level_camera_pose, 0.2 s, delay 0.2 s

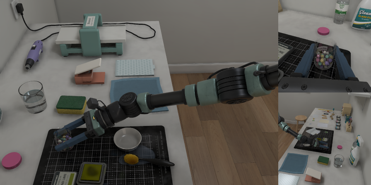R -246 637 521, -90 34 -28, -29 0 96, 47. Camera 676, 0 65 76, 100 1 0
R439659380410534472471500596047

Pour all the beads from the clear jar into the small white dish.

R441653381412537470467499594044
